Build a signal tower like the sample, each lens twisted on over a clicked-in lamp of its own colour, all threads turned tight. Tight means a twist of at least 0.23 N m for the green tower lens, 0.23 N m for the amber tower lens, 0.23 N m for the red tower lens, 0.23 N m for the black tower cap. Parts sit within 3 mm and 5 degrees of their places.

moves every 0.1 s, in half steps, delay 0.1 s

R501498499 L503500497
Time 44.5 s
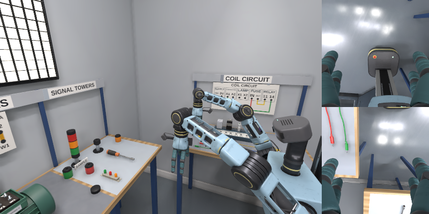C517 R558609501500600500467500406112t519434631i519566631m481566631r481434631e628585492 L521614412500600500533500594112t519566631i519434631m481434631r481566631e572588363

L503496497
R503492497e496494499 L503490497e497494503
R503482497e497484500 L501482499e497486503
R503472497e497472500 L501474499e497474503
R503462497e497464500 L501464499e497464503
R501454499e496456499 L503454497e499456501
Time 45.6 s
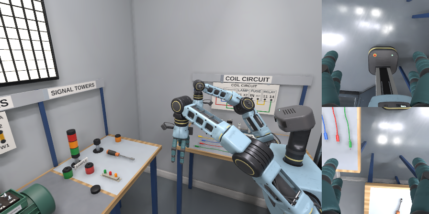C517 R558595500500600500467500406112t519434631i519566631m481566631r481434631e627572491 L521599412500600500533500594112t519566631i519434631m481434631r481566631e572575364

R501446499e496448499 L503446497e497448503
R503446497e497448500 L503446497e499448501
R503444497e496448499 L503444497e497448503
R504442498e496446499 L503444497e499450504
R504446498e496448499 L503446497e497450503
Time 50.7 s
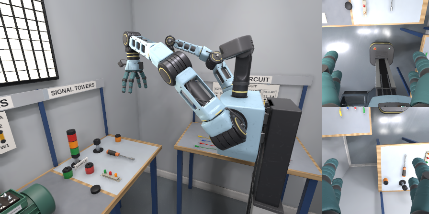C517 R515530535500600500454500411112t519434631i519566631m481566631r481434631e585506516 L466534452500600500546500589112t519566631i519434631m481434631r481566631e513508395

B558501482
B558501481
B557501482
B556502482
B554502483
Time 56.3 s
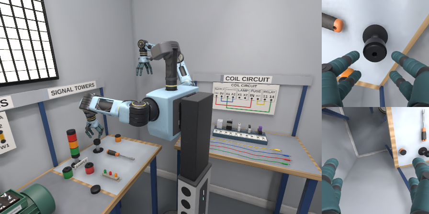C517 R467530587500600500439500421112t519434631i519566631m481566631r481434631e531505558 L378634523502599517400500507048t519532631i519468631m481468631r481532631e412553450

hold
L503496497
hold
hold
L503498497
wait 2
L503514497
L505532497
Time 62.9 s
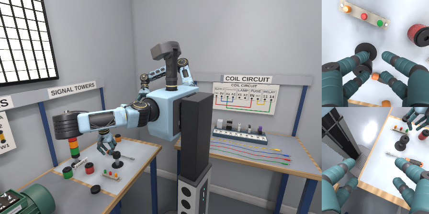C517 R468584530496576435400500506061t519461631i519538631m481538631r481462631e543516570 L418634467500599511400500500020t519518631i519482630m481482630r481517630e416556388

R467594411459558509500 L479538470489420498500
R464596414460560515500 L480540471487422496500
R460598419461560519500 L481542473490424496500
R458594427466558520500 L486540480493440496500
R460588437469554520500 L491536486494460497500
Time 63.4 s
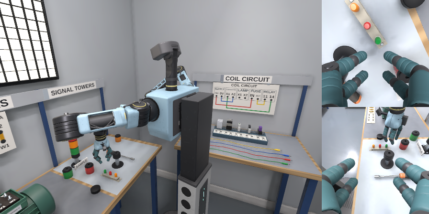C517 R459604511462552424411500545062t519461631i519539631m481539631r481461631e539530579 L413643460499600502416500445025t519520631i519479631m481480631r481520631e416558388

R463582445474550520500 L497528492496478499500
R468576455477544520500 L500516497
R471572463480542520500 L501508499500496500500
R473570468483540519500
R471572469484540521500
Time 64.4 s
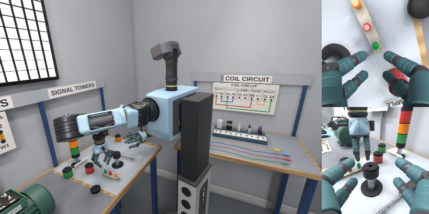C517 R443633493415515449448500585062t519461631i519539631m481539631r481461631e554611561 L411647459500600500425500434025t519520631i519479631m481480631r481520631e415560390

R489576461
R496548475
R499524489500502500500
hold
hold
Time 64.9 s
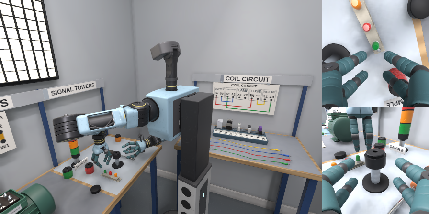C517 R441647487412512454454500589062t519461631i519539631m481539631r481461631e557622543 L411647459500600500425500434025t519520631i519479631m481480631r481520631e415560390

hold
hold
hold
R504498498
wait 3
L504522498
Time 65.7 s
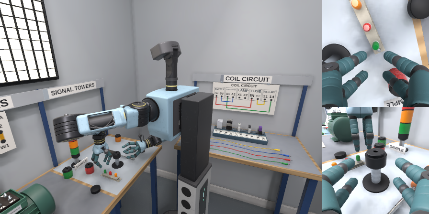C517 R441647486412512454454500589062t519461631i519539631m481539631r481461631e557622543 L412647459500600500425500434025t519520631i519479631m481480631r481520631e415560390

L505544497
L505558497
L504556498t500495500i500504500m500504500r500496500
L503540500
L503522500t500495500i500505500m500504500r500496500
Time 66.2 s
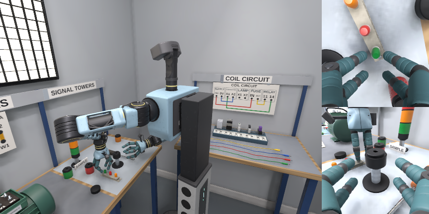C517 R441647486412512454454500589062t519461631i519539631m481539631r481461631e557622543 L412657458500600500425500434021t519518631i519481631m481481631r481519631e414562393

Lt500495500i500505500m500504500r500496500
Lt500495500i500504500m500504500r500496500
Lt500495500i500505500m500504500r500496500
Lt500501500i500499500m500504500r500496500
Lm500504500r500496500
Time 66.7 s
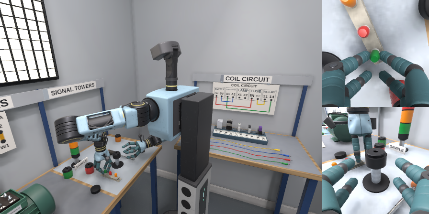C517 R441647486412512454454500589062t519461631i519539631m481539631r481461631e557622543 L412659458500600500425500434011t519513632i519485631m481487631r481513631e413563394

Lm500504500r500496500
Lm500504500r500496500
Lm500504500r500496500
Lm500504500r500496500
Lt500499500i500501500m500502500
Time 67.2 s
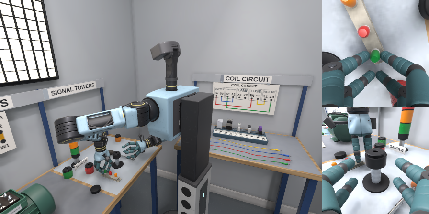C517 R441647486412512454454500589062t519461631i519539631m481539631r481461631e557622543 L412659458500600500425500434014t519515631i519484631m481492631r481508631e413563394

Lt500495498i500507497m500505497r500495497
Lt500491496i500514495m500511494r500489494
Lt500488495i500517493m500515492r500485492
Lt500490496
R497506497 L501484501
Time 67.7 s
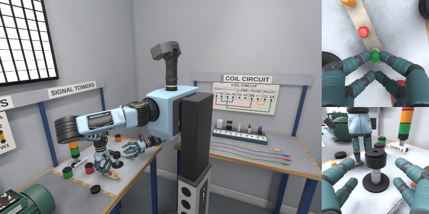C517 R441647486412512454454500589062t519461631i519539631m481539631r481461631e557622543 L412659458500600500425500434009t519512630i519486630m481494630r481506630e413563394

R488520492 L501458501
R477528487 L509430514
R469530483 L520410537
R464524481 L533402562
R462516479 L541404583
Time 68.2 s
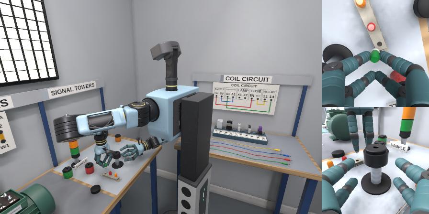C517 R437651484412512454454500589062t519461631i519539631m481539631r481461631e554624539 L413647462500600500425500434009t519512630i519486630m481495630r481506630e414561392

R462510479 L548410591
R464506481 L550418594
R471504485t500505500i500495500m500495500r500505500 L545438578500502500500
R482500490 L533468556
Rt500505500 L520494531
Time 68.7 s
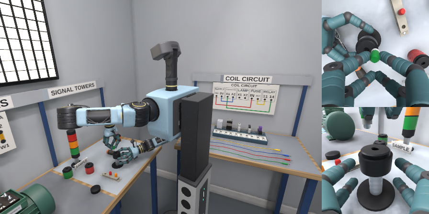C517 R429654480412512454454500589058t519463631i519537631m481537631r481463631e545626534 L422630480499600500425499434009t519512630i519486630m481495630r481506630e409555406

R500498497t500505500i500495500m500495500r500505500 L511504515
Rt500505500i500495500m500495500r500505500
Rt500505500i500495500m500495500r500505500
Rt500505500i500500499m500494500r500506500
R503500500t500499500m500494500r500506500
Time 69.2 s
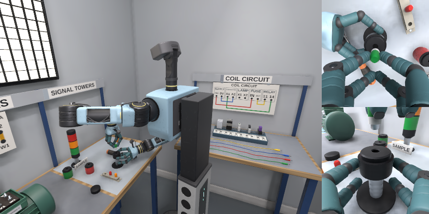C517 R428654480412512454454500589047t519470631i519532632m481530631r481470631e544626534 L424630483500600500424500435009t519512630i519486630m481495630r481506630e407555411

Rt500499500m500494500r500506500
Rm500494500r500506500
Rm500494500r500506500
Rm500494500r500506500
Rm500494500r500506500
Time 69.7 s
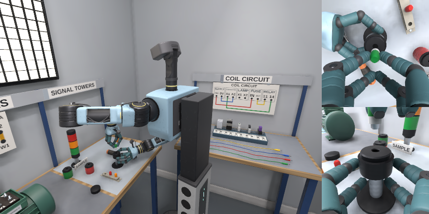C517 R428654480412512454454500589048t519469631i519533631m481522632r481478631e544626534 L424631483500600500424500435009t519512630i519486630m481495630r481506630e407555411

Rm500494500r500506500
Rm500499500r500506500
Rt500507499i500490499m500488496r500511496
Rt500521494i500470491m500470485r500529485
Rt500531487i500454479m500456470r500542470
Rt500533486i500452475m500454466r500544467 L503500500
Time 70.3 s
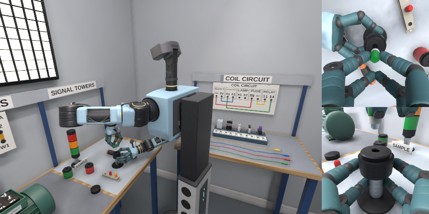C517 R428654480412512454454500589043t519472631i519531631m481519631r481484631e544626534 L424630482500600500424500435009t519512630i519486630m481495630r481506630e408555411

Rt500531486 L503512500
Rt500531487 L503524500
L503530500
L503528500e499506510
L503524500
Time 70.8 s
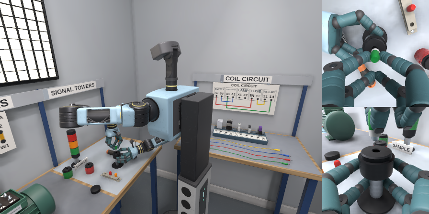C517 R428654479412512454454500589042t519473630i519531631m481518631r481484631e544626534 L424634482500600500424500435009t519512630i519486630m481495630r481506630e407556411

L504520501
L504512501
L503506500
hold
hold
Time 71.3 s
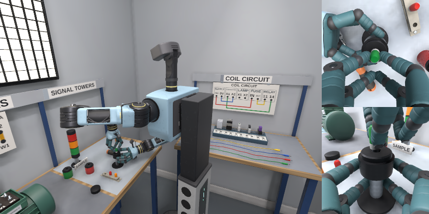C517 R428654479412512454454500589042t519473630i519531631m481518631r481484631e544626534 L424638482500600500424500435009t519512630i519486630m481495630r481506630e407557413

hold
L501502501t500485493i500525488m500522487r500478487
L501504501t500478488i500534479m500531478r500469478
L501510501i500534478m500532477r500469477
L503514500t500478488i500534478r500469477
L503516500
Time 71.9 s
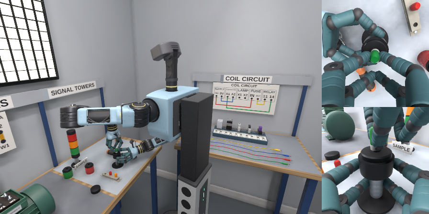C517 R428654479412512454454500589042t519472630i519531631m481518631r481484631e544626534 L424638483500600500424500435008t519511630i519487630m481495630r481505630e407558413

L503520500
L501524499
L501526499
hold
hold
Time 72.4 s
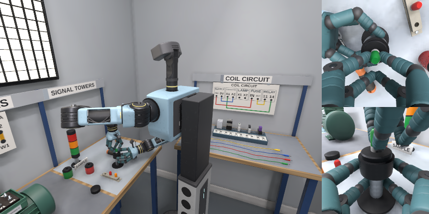C517 R428654479412512454454500589042t519473630i519531631m481518631r481485631e544626534 L424640483500600500424500435007t519511629i519488629m481495630r481505630e407558413

hold
L501510499i500533481
L501498499500500500500t500483492i500525487m500525484r500475484
L503496500t500494498i500509497m500509496r500491496
L503496500t500501500i500499500m500499500r500501500
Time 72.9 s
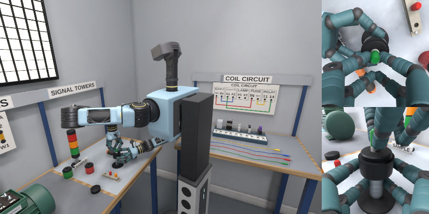C517 R428654479412512454454500589042t519472630i519531631m481518631r481484631e544626534 L424639483501600499424500435008t519512629i519487629m481495630r481505630e407558414

L504496498t500503500i500497500m500497500r500503500
L504492498t500500499i500501499m500500499r500500499
Ri500452474r500542469 L501470499t500501499i500500499m500499499r500501499
L494448497501502501500t500509500i500491500m500487500r500513500
L459446482501514501500t500521502i500479501m500477501r500523501
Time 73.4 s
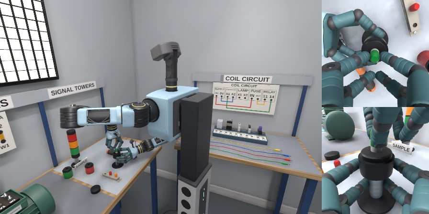C517 R428654480412512454454500589042t519473630i519531631m481518631r481484631e544626534 L424637482501600499424500435014t519514629i519484629m481492630r481508630e407558413

L423464466500528500500t500516502i500480501m500478501r500522501e511482448
L393488452500538500500i500490501
L379508446500542500500i500499500m500493500
L378520444499544501500
L376524443500544503500i500501500m500498500
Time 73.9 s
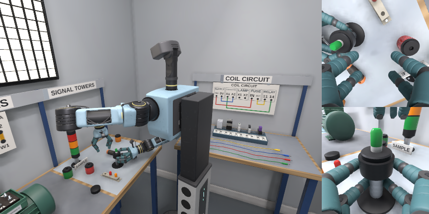C517 R428654479412512454454500589042t519473630i519531631m481518631r481484631e544625533 L405632475501600500412501453048t519531631i519467631m481469631r481531631e410555402

L378524444500546503500
L378524444500546503500
L378524444500544503500
L378522447500544503500
L385524448500542503500
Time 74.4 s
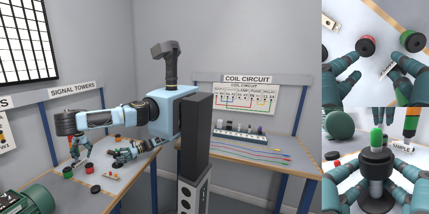C517 R428654479412512454454500589042t519473630i519531631m481518631r481484631e544625533 L379637463501600501401501484047t519532631i519468631m481468631r481531631e411558397

L398524455499538504500
L423530466499528504500
L451530480499518504500
L477524490
L493512496499504501500
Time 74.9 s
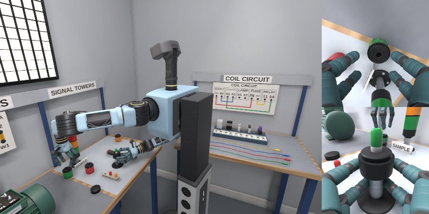C517 R428654479412512454454500589042t519473630i519531631m481518631r481484631e544625533 L361643455500600500400500506047t519532631i519468631m481468631r481531631e410561402

hold
hold
hold
L501514501
L500530500e496508513
L500546500e494512522
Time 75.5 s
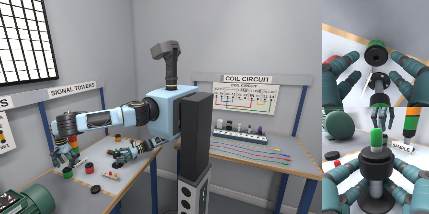C517 R428654479412512454454500589042t519473630i519531631m481518631r481484631e544625533 L360645454500600500400500507047t519532631i519468631m481468631r481531631e409562403

L500552500
L503548500
L503542500t500495500i500505500m500505500r500495500
L503528500
L503516500
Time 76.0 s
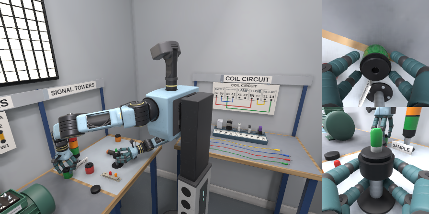C517 R428654480412512454454500589042t519473630i519531631m481518631r481484631e544626534 L360656454500600500400500507044t519529631i519469631m481470631r481530631e409565407

Lt500495500i500504500m500505500r500495500
L504502501i500504500m500505500r500495500
Lt500496500i500504500m500505500r500495500
Lt500501500i500504500m500499500r500501500
Rt500530488i500452473 Lt500494498i500509498m500510497r500490497
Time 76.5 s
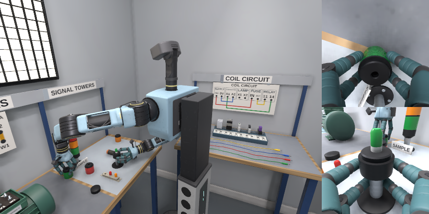C517 R428654479412512454454500589042t519473630i519531631m481518631r481484631e544626534 L360657454500600500400500507034t519524631i519474631m481474631r481525631e409566407

Lt500481493i500527489m500529488r500471488
Lt500471487i500540479m500542477r500458477
Lt500477491i500533485m500535484r500466484
L506484500t499479492
L513460501500498500500i500533485
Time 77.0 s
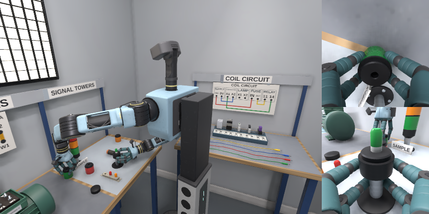C517 R428654479412512454454500589042t519472630i519531631m481518631r481484631e544626534 L360657454500600500400500507028t520521630i519477630m481476630r481522630e408566407

L533436502500492500500
L562420502500484500500
L591416503500478500500t499476490i500537481m500538480r500463480
L608418508500476500500t499473488i500541477m500542476r500459476
L616424518500474500500t499471486i500544473m500545472r500456472
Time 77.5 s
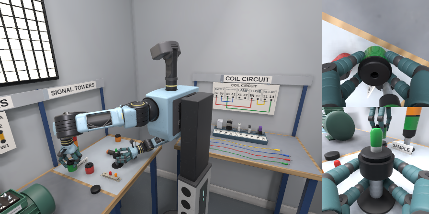C517 R428654479412512454454500589042t519472630i519531631m481518631r481484631e544626534 L370644455499600500400499498028t519521630i519477630m481476630r481522630e411561398

L619432529500474497500
L620442540500474497500
L620448549500474497500
L621454554500474497500e494484513
L621456560500476497500e486480528
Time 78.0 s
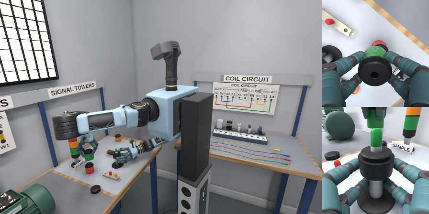C517 R428654479412512454454500589042t519472630i519531631m481518631r481484631e544626534 L394631462499600500402499479028t519521630i519477630m481477630r481522630e415557390

L622462561499476499500e480478544
L621466563499476499500e476480557
L612474560501476499500e478480561
L598484553501478499500e479486562
L576504538501484499500e485494556
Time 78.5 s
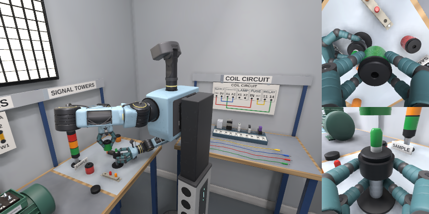C517 R428654479412512454454500589042t519472630i519531631m481518631r481484631e544626534 L418624475499600500407499462028t519521630i519477630m481477630r481522630e411553399

L552526525500490497500
L532546515
L516554506
L507544504
L504526501
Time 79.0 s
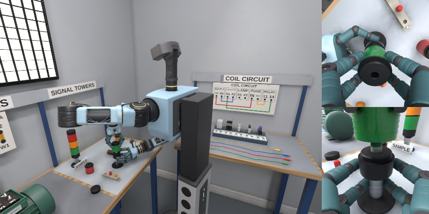C517 R428654479412512454454500589042t519472630i519531631m481518631r481484631e544626534 L427631479500600500410500457028t519521630i519477630m481477630r481522630e408554408

Ri500452472r500542470
hold
hold
L500506500501500501500
L500512500503500500500
L501518499
